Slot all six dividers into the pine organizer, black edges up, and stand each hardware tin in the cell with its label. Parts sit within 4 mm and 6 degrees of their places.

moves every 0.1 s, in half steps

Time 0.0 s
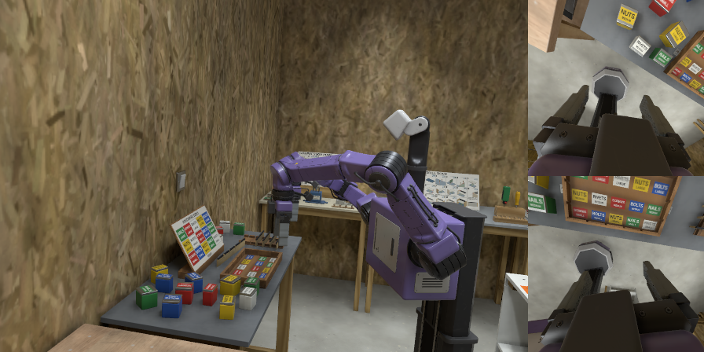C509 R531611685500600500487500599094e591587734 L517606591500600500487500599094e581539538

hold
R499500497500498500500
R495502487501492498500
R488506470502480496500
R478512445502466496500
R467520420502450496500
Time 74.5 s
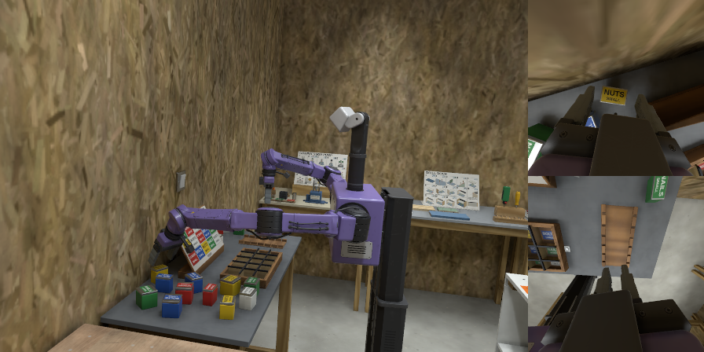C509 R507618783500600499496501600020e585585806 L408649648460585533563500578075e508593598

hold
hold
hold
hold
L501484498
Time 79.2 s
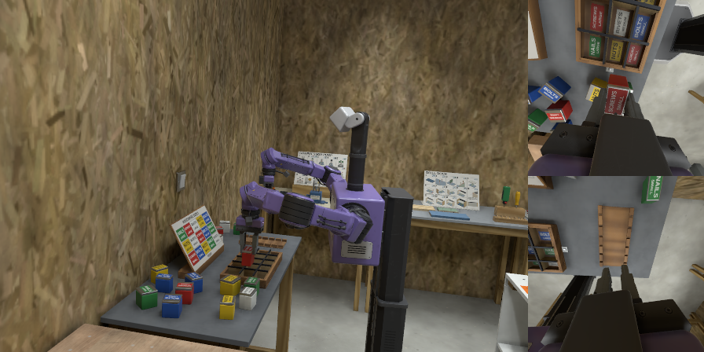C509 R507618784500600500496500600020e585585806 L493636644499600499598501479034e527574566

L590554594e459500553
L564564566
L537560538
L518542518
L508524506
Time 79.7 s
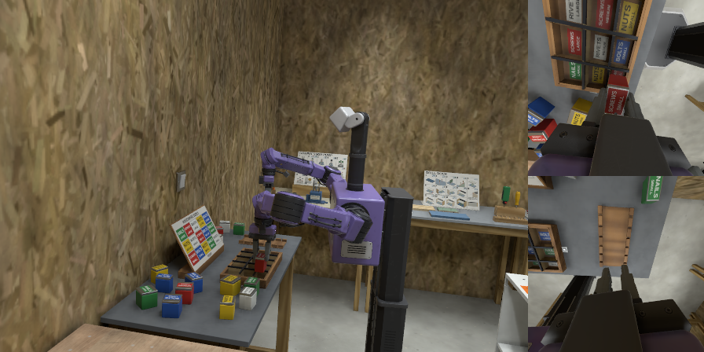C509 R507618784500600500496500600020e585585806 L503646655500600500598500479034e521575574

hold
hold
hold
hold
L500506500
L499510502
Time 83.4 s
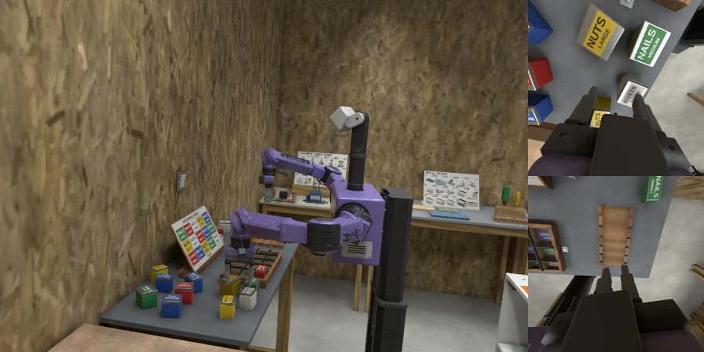C509 R507618784500600500496500600020e585585806 L485651607500600500600500492065e545588548

L452506368498488499500
L461506395
L474504430500494500500e515514492
L485502462
L494500484499498502500
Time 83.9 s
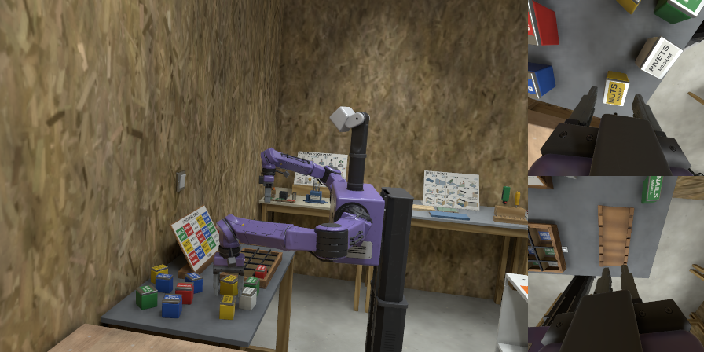C509 R507618784500600500496500600020e585585806 L478652587501600501600499498065e550590545

hold
hold
hold
L500524500
L503546499
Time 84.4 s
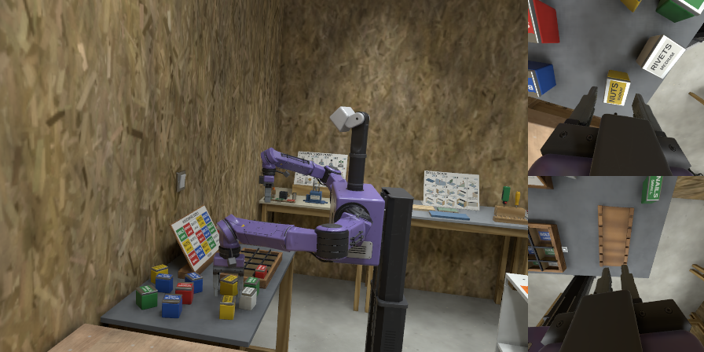C509 R507618784500600500496500600020e585585806 L478654587500600500600500499065e551591545

L503550499
L503536499
L500518500
L502510501500500500471
hold
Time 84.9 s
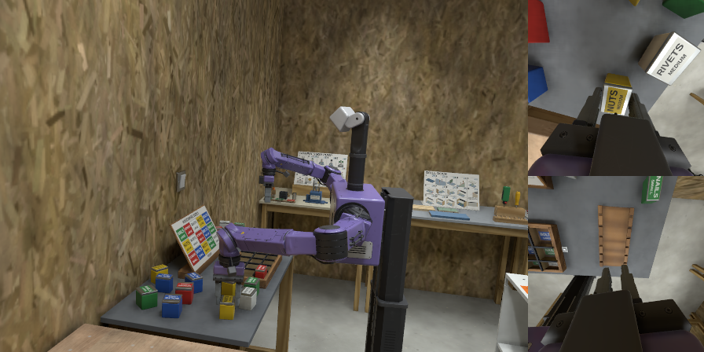C509 R507618784500600500496500600020e585585806 L478659587500600500600500499044e550592545

L500502500
hold
L500498500
L500478500
L501452503
L502412510
L504386524500502500500
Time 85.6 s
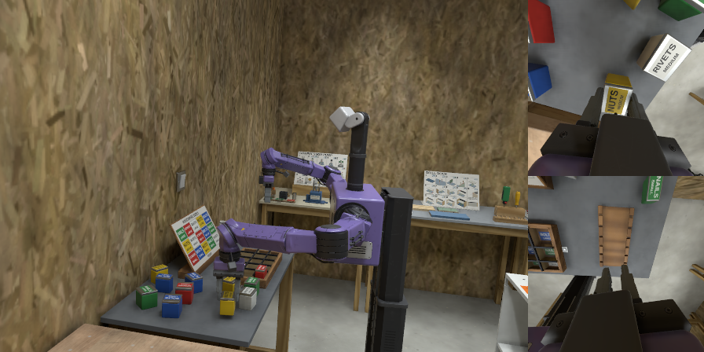C509 R507618784500600500496500600020e585585806 L478654587500600500600500499044e551591545

L509380555500504500500
L516394587500508500500
L522426621498510499500e453462529
L525456643498512499500
L530478656500512500500
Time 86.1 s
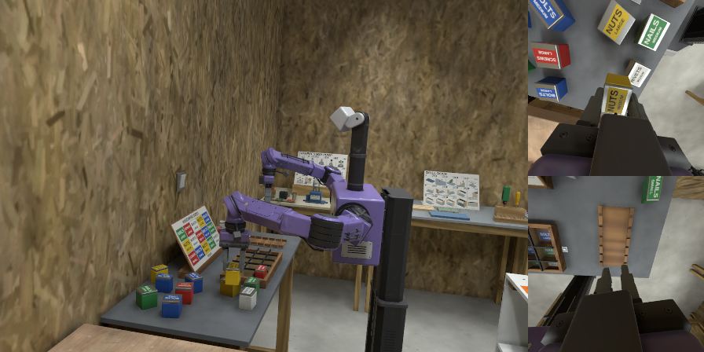C509 R507618784500600500496500600020e585585806 L481636603500600499600500494044e545584549

L531490661501514498500
L532496664503514499500e422460569
L532500664502514501500e419464581
L531504663502512501500e418468592
L530512661502512501500e421474600
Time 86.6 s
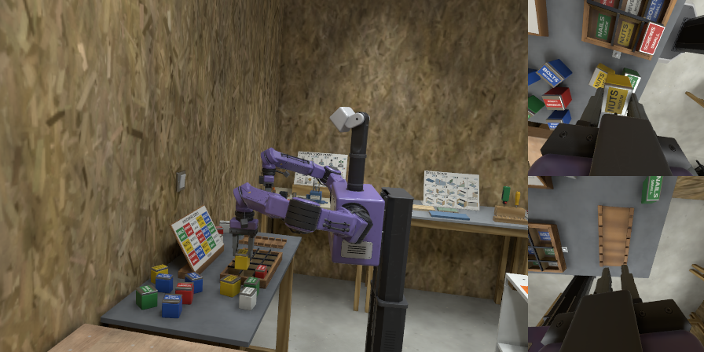C509 R507618784500600500496500600020e585585806 L486635632500600499599500486044e530576563

L528534644503512499500e427488596
L524554622503510499500e438506583
L516562583
L509556546502504501500
L504540520
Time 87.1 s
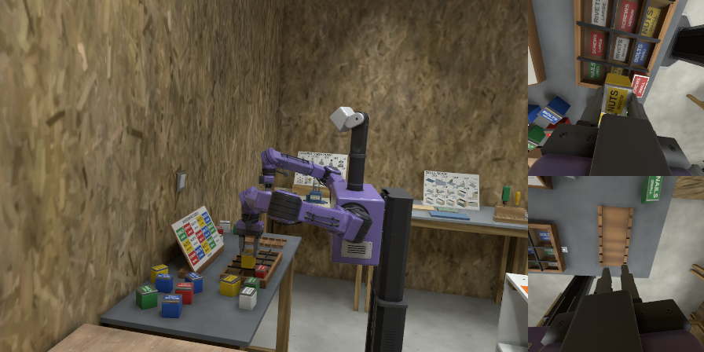C509 R507618784500600500496500600020e585585806 L491644657501600499598499479044e518576578

hold
L501510503
hold
hold
L500500500
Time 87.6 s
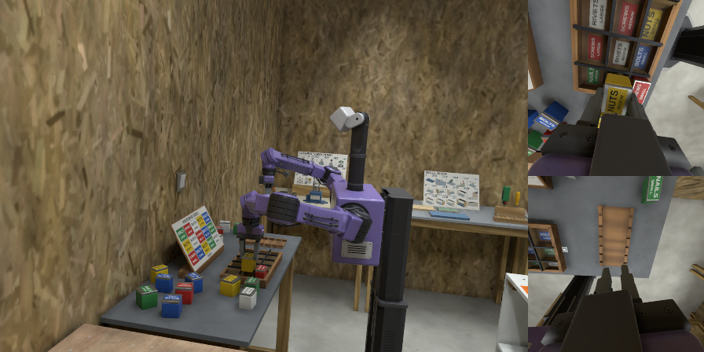C509 R507618784500600500496500600020e585585806 L491647658500600500598500479044e517577579

hold
hold
L500504500
L500512500
L498524499
L498534499
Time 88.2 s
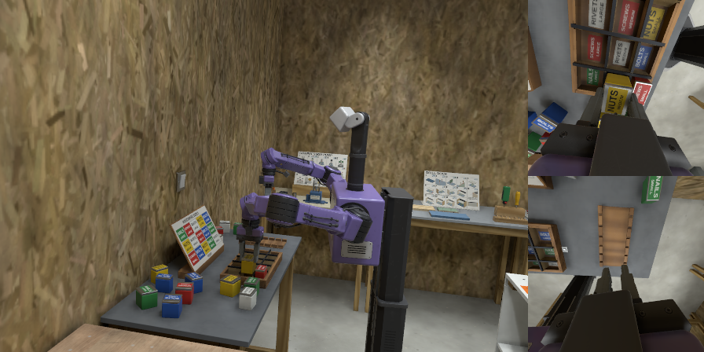C509 R507618784500600500496500600020e585585806 L491649658500600500598500479044e517578579

L498538499
L500538500500500500508
L500534500e494520504
L500530500e495520502
L500522500e496520500
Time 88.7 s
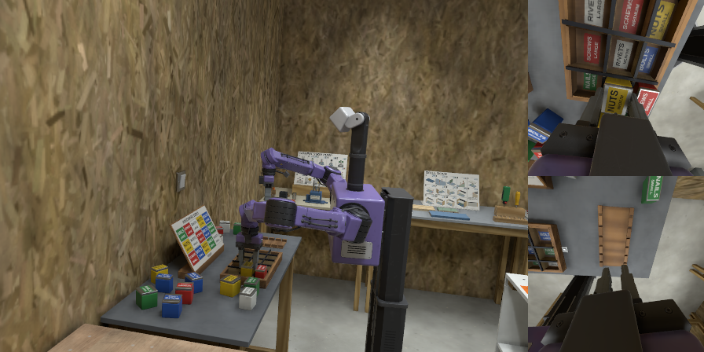C509 R507618784500600500496500600020e585585806 L491656658500600500598500479045e516581580

L502516501e496510503
Le498508499
hold
hold
L500502500
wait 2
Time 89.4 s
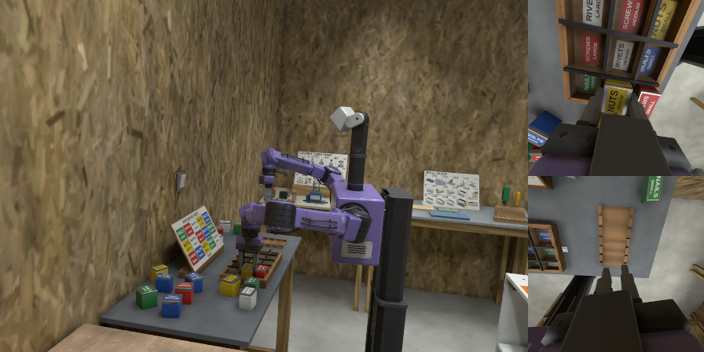C509 R507618784500600500496500600020e585585806 L491658658500600500598500479045e515583580

L500498500
hold
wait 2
L500500500500500500510
hold
L500494500
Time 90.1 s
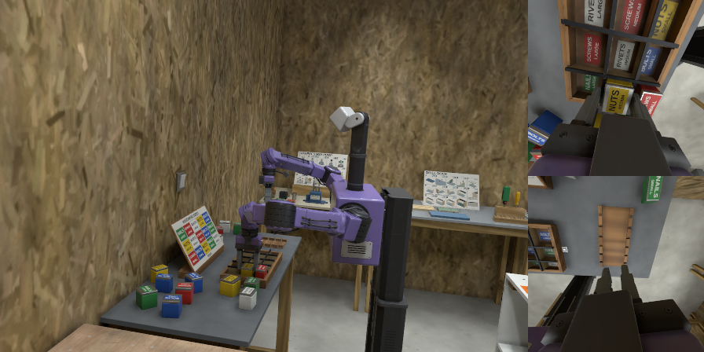C509 R507618784500600500497500600020e585585806 L490657658500600500598500479054e515583580

L505484498
L505468498
L504458495500500500492
L501460483500500500510
L501472456500502500500
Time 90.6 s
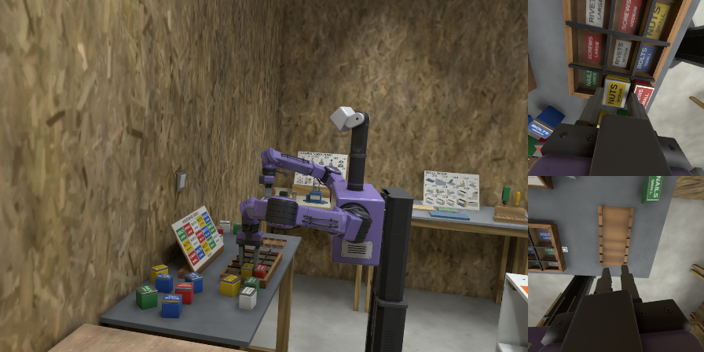C509 R507618784500600500496500600020e585585806 L491652657500600500598500479057e517580579

L502484421500504500500e541506433
L505496383500506500500e562522403
L508502353500506500500e586530386
L509508333500508500500e607538378
L509510329498508499500e616544387
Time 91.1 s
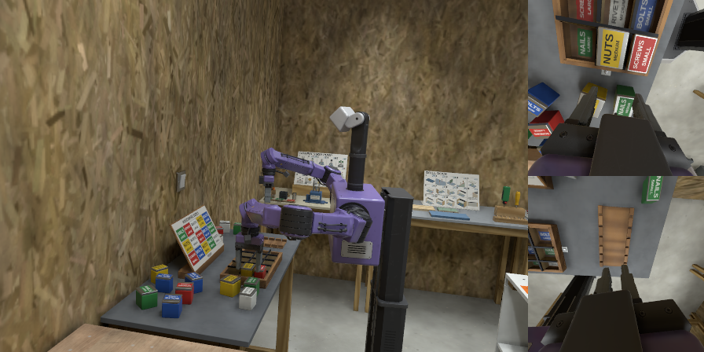C509 R507618784500600500496500600020e585585806 L492650636500600500597500475065e529583561

L510510332498508499500
L510510350498506499500
L509510378498506499500
L507506412
L504504451
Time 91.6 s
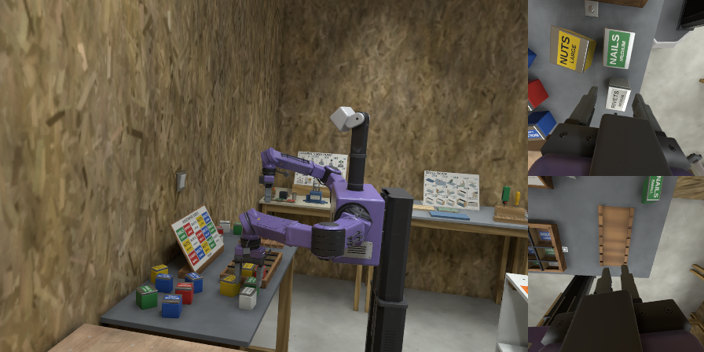C509 R507617784500600500496500600020e585585806 L493652608500600501596500471065e549590546

L500502476
hold
hold
hold
L502524501
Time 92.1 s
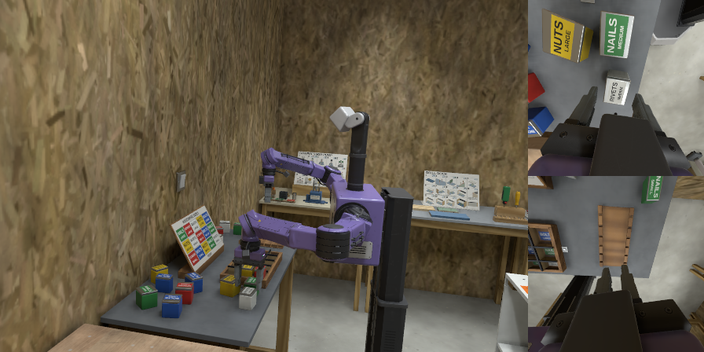C509 R507618784500600500496500600020e585585806 L493652605500600500596500471065e551591545

L502544501
L504548502
L502536501
L502520501
L500510500500500500471
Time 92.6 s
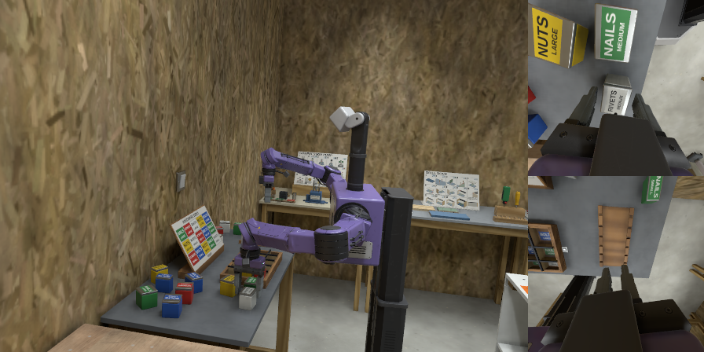C509 R507618784500600500496500600020e585585806 L494660605500600500596500471065e551592545

hold
hold
hold
L500496500
L500478500
L499450502
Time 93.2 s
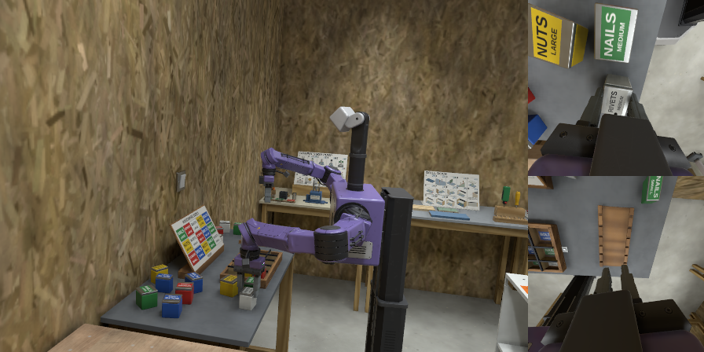C509 R507618784500600500496500600020e585585806 L494659605501600500596499471044e551592545

L500412509
L500386524
L501382554500498500500
L502394589500496500500e443446535
L501426623500496500500e419444554
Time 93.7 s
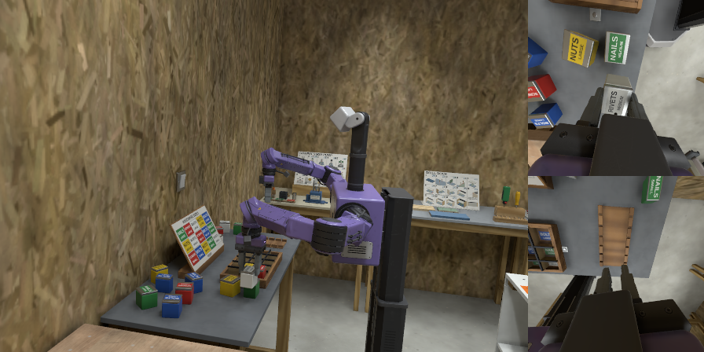C509 R507617784500600500496500600020e585585806 L494642610500600500596500471044e547586547

L502456645500494500500e402444575
L502480658e396446592
L503492665502494501500e396452606
L504498668502494501500e402456617
L504500668503494499500e410462628
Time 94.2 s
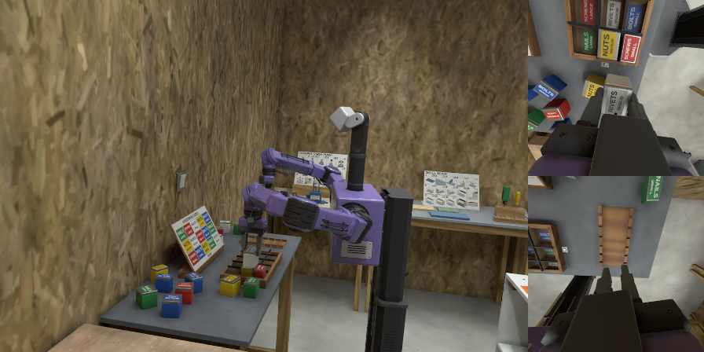C509 R507618784500600500496500600020e585585806 L494635641500600499597500475044e528575565

L503506665503494499500e421470633
L504516659e432482634
L503536632502496501500e445500615
L504552599e458516588
L503560559e471524555
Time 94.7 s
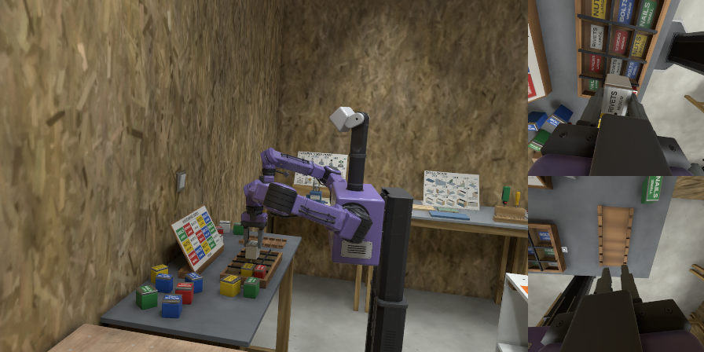C509 R507618784500600500496500600020e585585806 L494639670501600499598499478044e515572589

L501556529e482526529
L499540511e489522508
L499524502
hold
hold
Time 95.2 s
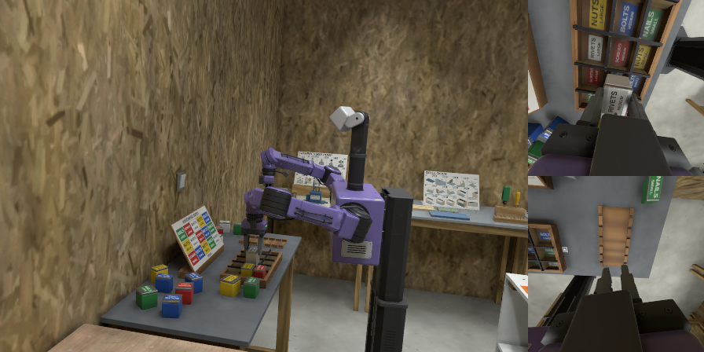C509 R507618784500600500496500600020e585585806 L495647673500600500598500478044e512576593

hold
hold
L500506500
L500514500
L500526500
L500534500
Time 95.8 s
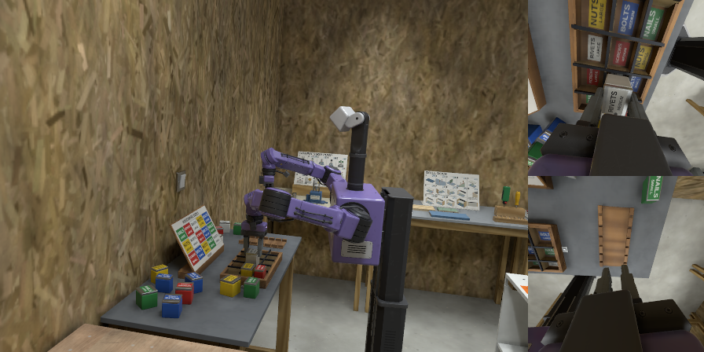C509 R507618784500600500496500600020e585585806 L495649673500600500598500478044e512577593

L500538500
L500536500500500500508
L500534500
L502530501
L500524500
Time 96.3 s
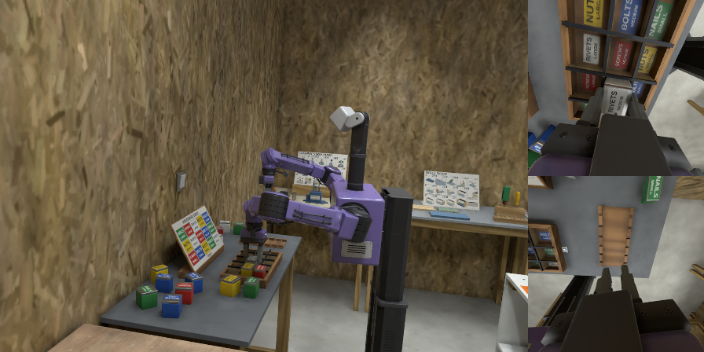C509 R507618784500600500496500600020e585585806 L495656674501600500598499478045e511580594

L500516500
Le498512499
hold
hold
hold
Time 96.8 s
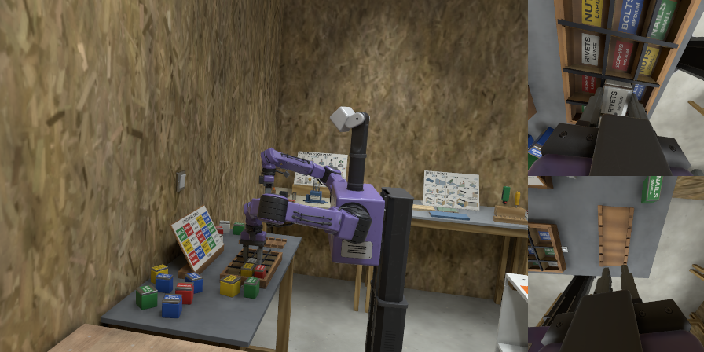C509 R507618784500600500496500600020e585585806 L494658674500600500598500479045e510582594

hold
L500500500
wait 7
L500500500500500500510
L500500500500500500509
hold
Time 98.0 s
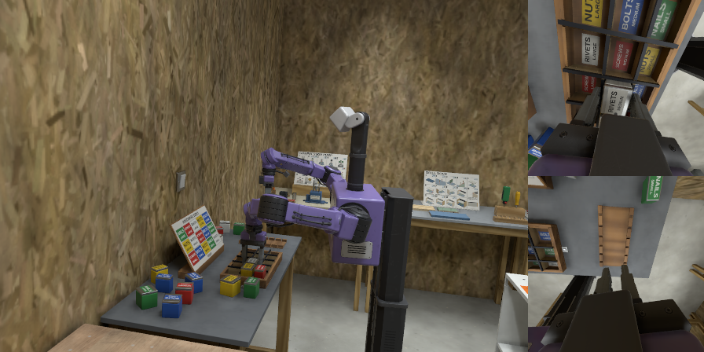C509 R507618784500600500496500600020e585585806 L494658674500600500598500479055e510582594

hold
L500496500
L501480498
L501464494
L501458479
L504462455500500500505
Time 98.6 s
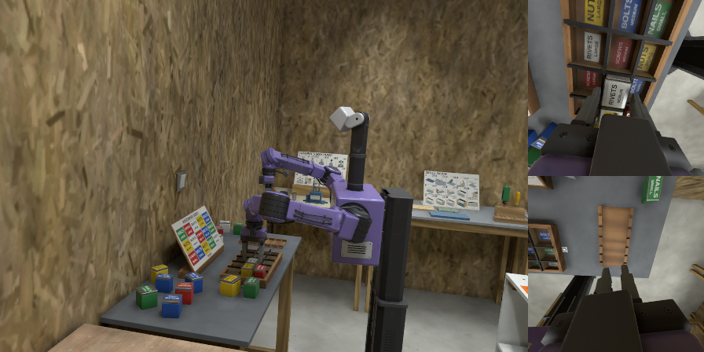C509 R507618784500600500496500600020e585585806 L494654673500600500598500478054e511579593

L504476418e531494422
L503488382e546506391
L504498353e563518368
L505506341500502500500e579524363
L507510342e589530370
